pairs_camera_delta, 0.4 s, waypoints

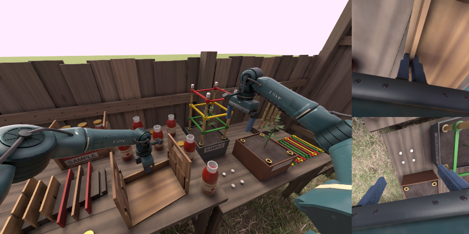R 291 25 555, 0 87 49, -34 -47 82, 110. L -139 259 583, 0 86 51, 48 45 -76, 7. Base. Camera 564, 0 -87 -50

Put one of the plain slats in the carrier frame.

R: position x=+0 y=+0 z=+0 | L: position x=+0 y=+2 z=+0 rotation rx=-0.5 ry=+0.0 rz=+0.0 grip=+19 | base forward=+0 left=+0 turn_left=+0.0
